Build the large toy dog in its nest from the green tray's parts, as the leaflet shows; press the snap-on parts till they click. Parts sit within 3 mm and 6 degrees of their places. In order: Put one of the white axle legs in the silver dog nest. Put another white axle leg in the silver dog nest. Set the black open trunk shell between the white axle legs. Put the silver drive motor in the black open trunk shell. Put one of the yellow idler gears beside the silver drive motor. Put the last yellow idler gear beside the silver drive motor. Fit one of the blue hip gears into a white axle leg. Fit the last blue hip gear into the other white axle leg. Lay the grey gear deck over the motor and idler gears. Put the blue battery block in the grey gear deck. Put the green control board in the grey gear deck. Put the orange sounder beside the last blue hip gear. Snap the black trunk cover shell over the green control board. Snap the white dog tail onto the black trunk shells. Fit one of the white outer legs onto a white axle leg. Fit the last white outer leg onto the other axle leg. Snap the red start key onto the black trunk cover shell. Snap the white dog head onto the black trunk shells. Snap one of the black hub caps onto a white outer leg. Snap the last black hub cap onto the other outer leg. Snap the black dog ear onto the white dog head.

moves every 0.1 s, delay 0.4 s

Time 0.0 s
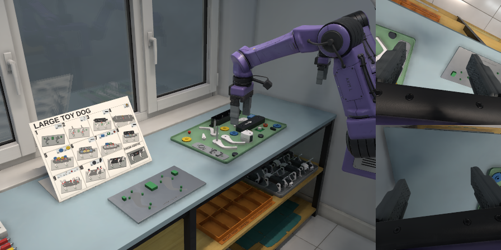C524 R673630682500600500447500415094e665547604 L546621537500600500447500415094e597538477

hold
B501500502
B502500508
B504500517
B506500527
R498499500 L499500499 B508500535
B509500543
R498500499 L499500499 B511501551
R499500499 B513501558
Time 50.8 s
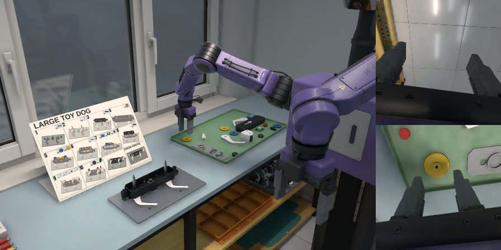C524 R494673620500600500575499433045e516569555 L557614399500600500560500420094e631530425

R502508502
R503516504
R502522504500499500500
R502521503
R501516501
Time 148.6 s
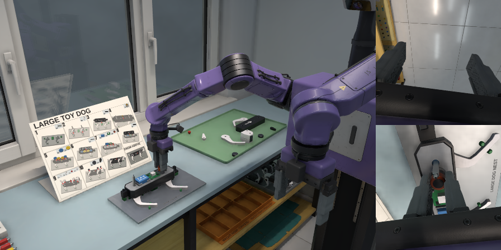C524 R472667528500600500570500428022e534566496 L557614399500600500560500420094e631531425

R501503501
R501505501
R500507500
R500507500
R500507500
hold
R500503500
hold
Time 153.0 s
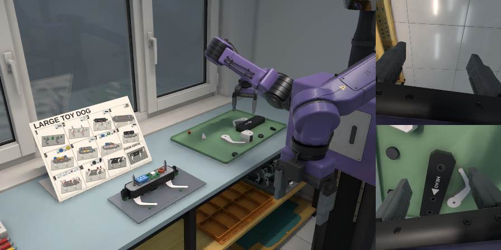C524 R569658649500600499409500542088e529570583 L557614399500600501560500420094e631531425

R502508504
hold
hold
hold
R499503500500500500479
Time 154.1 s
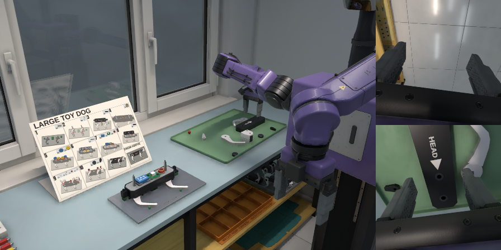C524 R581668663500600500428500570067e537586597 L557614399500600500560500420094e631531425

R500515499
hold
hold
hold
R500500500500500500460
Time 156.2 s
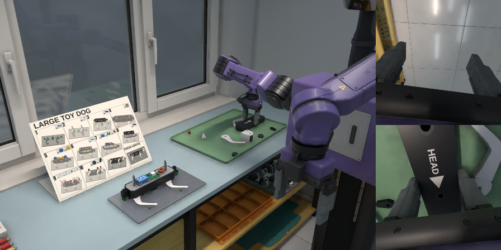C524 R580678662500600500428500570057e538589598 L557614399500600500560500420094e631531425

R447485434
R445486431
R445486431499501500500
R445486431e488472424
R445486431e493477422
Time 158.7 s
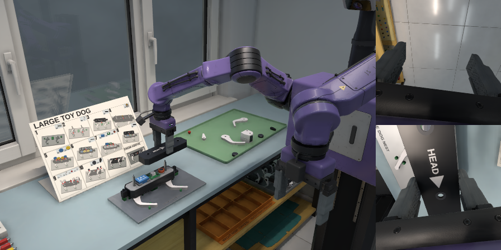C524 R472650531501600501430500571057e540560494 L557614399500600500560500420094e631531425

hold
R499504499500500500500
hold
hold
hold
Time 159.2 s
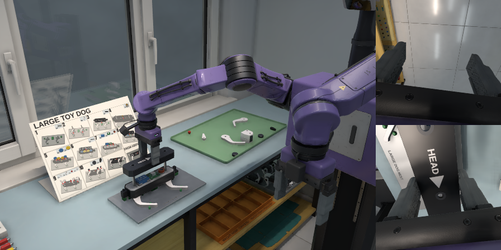C524 R463654519500600500430500572057e536566494 L557614399500600500560500420094e631530425

R499500501
R499502501
R499506501
R500509500
R500512500
R501513500
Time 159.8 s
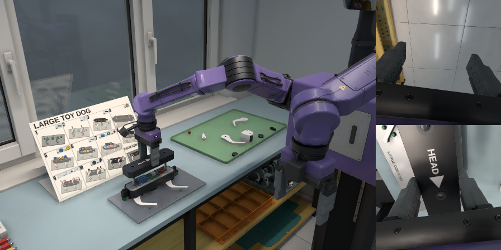C524 R462655519500600500430500572057e535567494 L557614399500600500560500420094e631531425

R501518501
R500522501e495513498
R500523500
R500521500
R500515500
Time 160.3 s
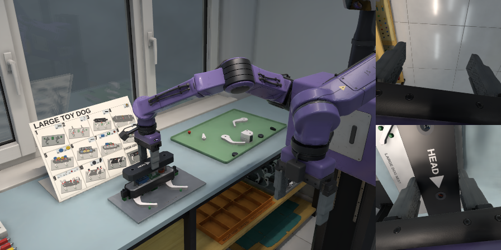C524 R462658519500600500430500572057e534568494 L557614399500600500560500420094e631531425

R500511500
hold
hold
hold
hold
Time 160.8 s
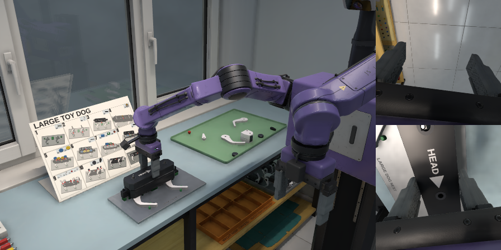C524 R462667519500600500430500571057e532573494 L557614399500600500560500420094e631531425

R499501500
R499500500500500500516
hold
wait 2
R501498500
R501493500
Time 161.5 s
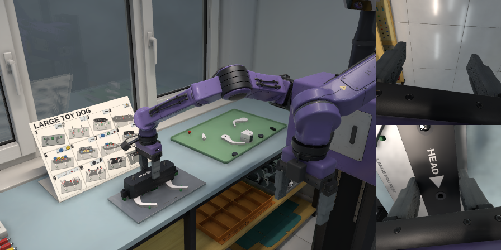C524 R462668519500600500430500571071e532573494 L557614399500600500560500420094e631531425

R501486502
R503474507500499500500
R508466515500497500500e509480502
R516470532500492500500e508479505
R525480549500488500500e504480509
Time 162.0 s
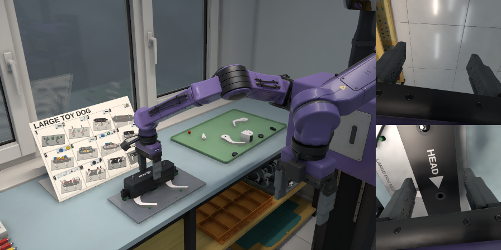C524 R462667519500600500430500571073e532573494 L557614399500600500560500420094e631531425

R532491565500484499500e498482515
R535497574500482499476e493484520
R538500578500480499500e489487524
R539500579500480500500e486488529
R540500579500480500500e484490533
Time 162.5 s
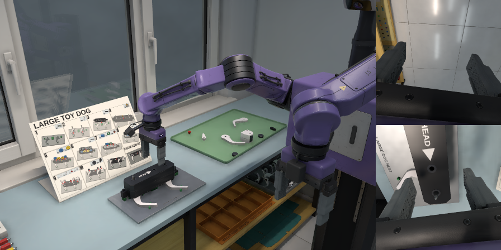C524 R467656528499600500425499566073e535565495 L557614398500600501560500420094e631531425

R539500579501480500500e482491538
R539500579501480500500e481494542
R539500580501480500500e481496547
R539500580501480500500e482498552
R539500580501480499500e483501556
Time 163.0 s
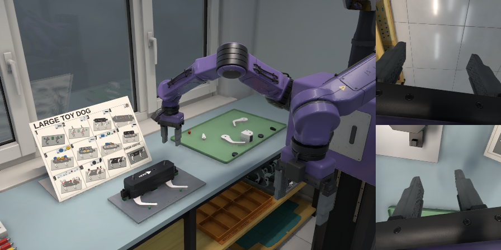C524 R482656560499600499409500542049e531559506 L557614399500600501560500420094e631531425

R539503580501480499500e485504560
R538508579501480499500e487509564
R537520575501481500500e489516567
R533531569501483500500e492522566
R526539553501487500500e494526557
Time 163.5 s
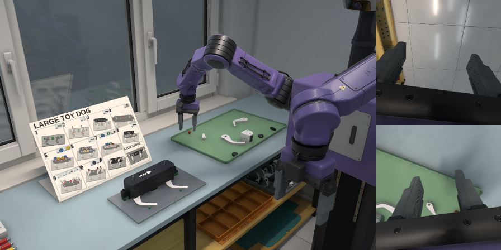C524 R499656594499600499401499514049e523557527 L557614399500600501560500420094e631531425

R517540536501491500500e496526543
R509532519
R503520508
R500509502
hold
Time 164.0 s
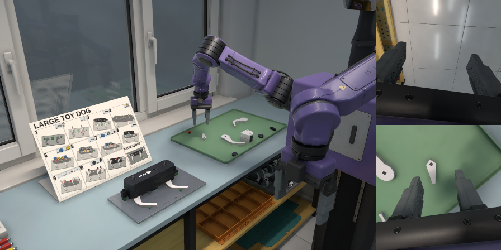C524 R514665624500600499401500488049e519563554 L557614399500600500560500420094e631531425

hold
hold
R499504498500500500479
R500509496
R500518494
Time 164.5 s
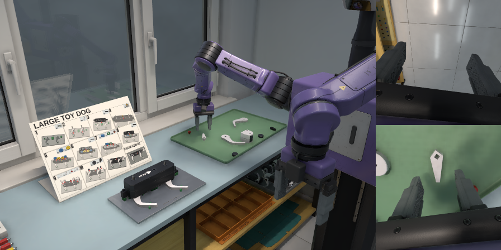C524 R516674628500600500401500484049e518568561 L557614399500600500560500420094e631531425

R500525495
R500524497
R500518498
R500509499
hold
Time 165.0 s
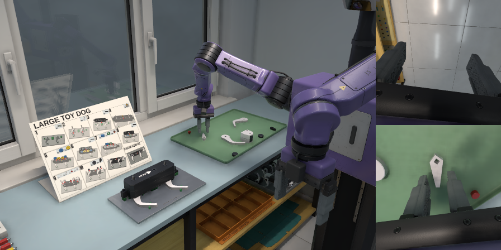C524 R516677627500600500401500484028e518569562 L557614399500600500560500420094e631531425

hold
R500500500500500500472
hold
hold
hold
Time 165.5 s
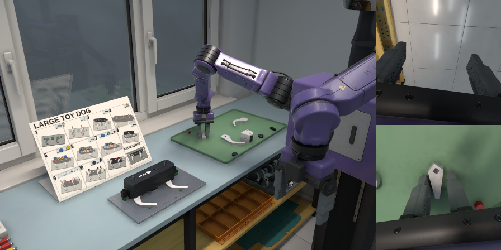C524 R516683627500600500401500484028e517572564 L557614399500600500560500420094e631531425

hold
hold
R500494500
R499488498
R495478492500498500500
R490472482500495500500e499484474
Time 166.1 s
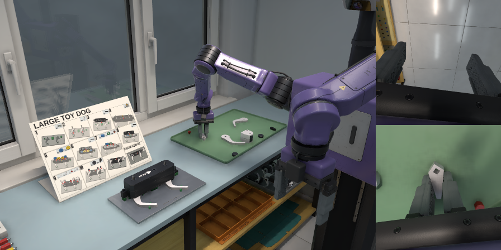C524 R516683627500600500401500484018e517572564 L557614399500600500560500420094e631531425

R479472465500489500500e499480461
R470477450500484500500e500480451
R462479437500480500500e504479445
R459479430500479500500e508480442
R458478427499478500500e512482441
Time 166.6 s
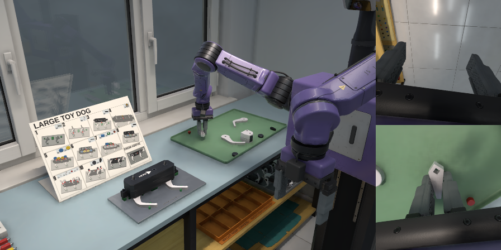C524 R514676623500600500402500481018e518569560 L557614399500600500560500420094e631531425

R458478426499477500500e515485444
R458478426499477499500e517488447
R458478425499477499500e519490452
R458478425499478500500e520493456
R458478425499477500500
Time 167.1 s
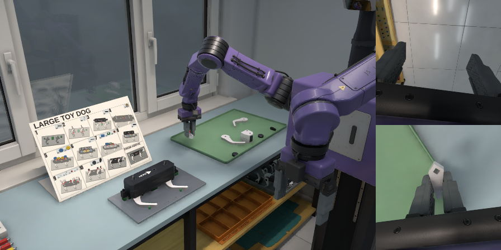C524 R497667596500600501411500453018e519560537 L557614399500600500560500420094e631531425

R457480426499477500500
R456483427500477500500e513503473
R456489427500478500500e507509477
R455494427499478500500e501514481
R454498427499477500500e496518486
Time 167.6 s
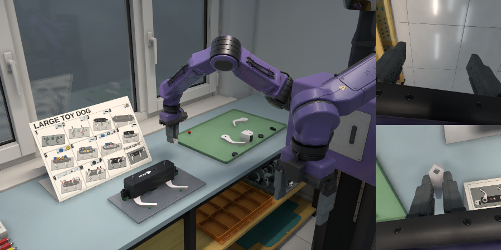C524 R479657565500600500432500427018e527556516 L557614399500600500560500420094e631531425

R453500429499477500500e491522491
R452501430499477501500e486527496
R451501432499478501500e481532501
R451502435499479501500e477538507
R453505441499480501500e473546514
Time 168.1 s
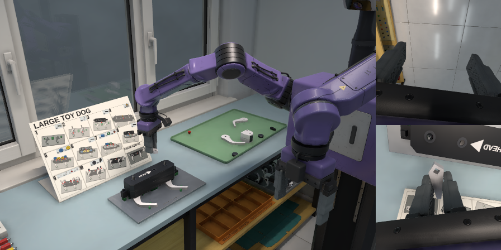C524 R460653534501600501460501408018e530560506 L557614399500600500560500420094e631531425

R462514454499484501500
R473524469499489501500
R485533484
R492536494
R497529499
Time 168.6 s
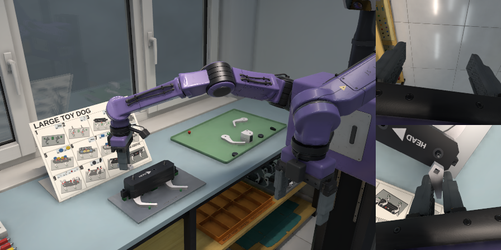C524 R440654506501600501490501400018e522575507 L557614399500600500560500420094e631531425

R499519501
R499509500
R500504501
hold
hold
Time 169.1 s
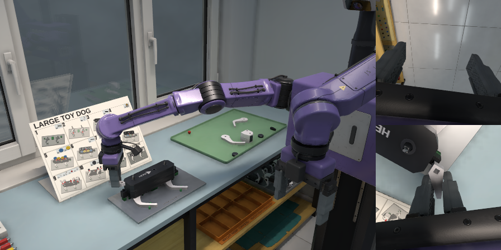C524 R435667500500600500497500400018e515591512 L557614399500600500560500420094e631531425

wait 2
R501500502
R502502503501500500500
R502504503
R502505502
R501506501
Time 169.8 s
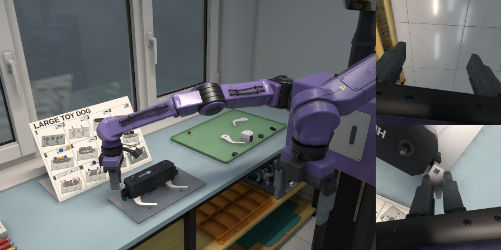C524 R435669500500600500497500400018e515593512 L557614399500600500560500420094e631531425

R500507500
R500507500
R500506500
R500506500
R500506500
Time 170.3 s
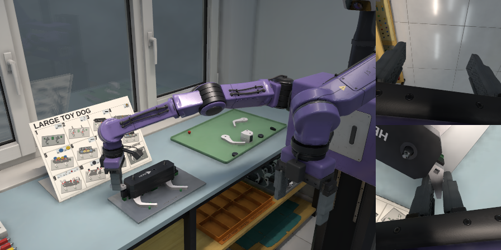C524 R435670501500600501497501400018e515592512 L557614399500600500560500420094e631531425

R500506500
R500506501
R500507501
R500508501
R499501500
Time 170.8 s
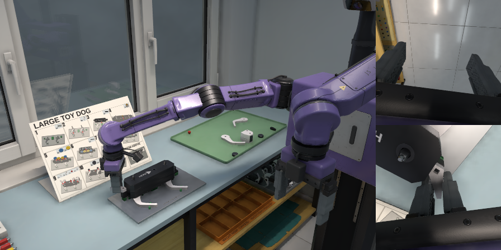C524 R435673501500600501497501400018e515595512 L557614399500600500560500420094e631531425

R500501500
hold
hold
hold
hold
R500501500500500500517
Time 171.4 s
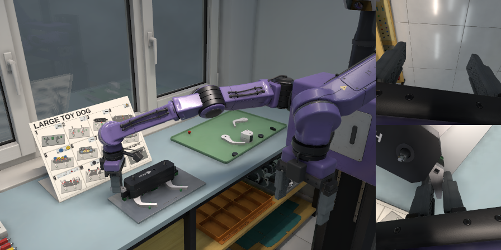C524 R435673501500600501497501400018e515595513 L557614399500600500560500420094e631531425

hold
hold
hold
R501499501
R501494501
